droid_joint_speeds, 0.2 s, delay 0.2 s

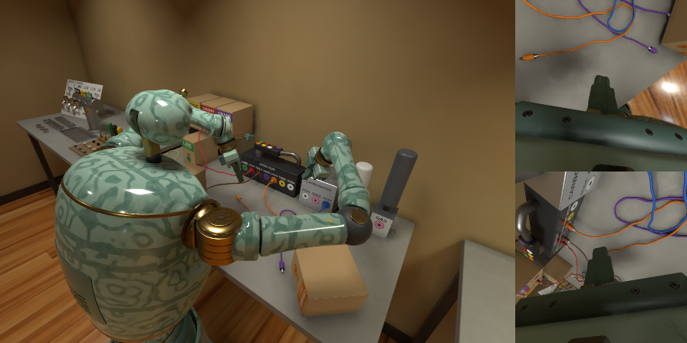R joints 100 50 -70 89 134 -96 110, 598 -209 227, 17 50 -85, -61 -62 -49, 0. L joints 122 23 -91 115 123 -80 74, 428 -27 223, 12 -36 -93, -70 -69 18, 0. Torso joints 221. Base. Camera -185 -538 732, 70 50 -51, 60 -80 4

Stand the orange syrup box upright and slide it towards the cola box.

[0.00, 0.01, 0.00, 0.00, 0.01, 0.00, -0.01, 1.00, 0.01, -0.02, 0.00, -0.01, 0.00, 0.00, 0.01, 1.00, 0.000, -0.065, -0.117, 0.00]
